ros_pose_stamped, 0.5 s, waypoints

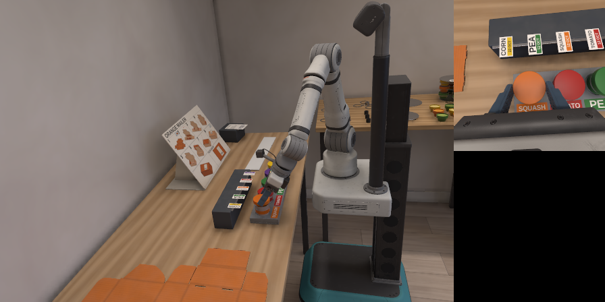R 315 429 87, 53 2 -85, 3 -100 0, 59. Base. Camera 47 1439 730, 32 -86 -39, -95 -29 -13
pose: {position: {x: 0.3147, y: 0.4291, z: 0.0873}, orientation: {x: -0.961, y: -0.013, z: -0.278, w: 0.005}}
gripper: {position: 0.0586}
base: {forward: 0.0000, left: 0.0000, turn_left: 0.000}

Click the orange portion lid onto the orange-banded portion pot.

pose: {position: {x: 0.3166, y: 0.4294, z: 0.0700}, orientation: {x: -0.961, y: -0.014, z: -0.278, w: 0.005}}
gripper: {position: 0.0486}
base: {forward: 0.0001, left: 0.0000, turn_left: 0.000}
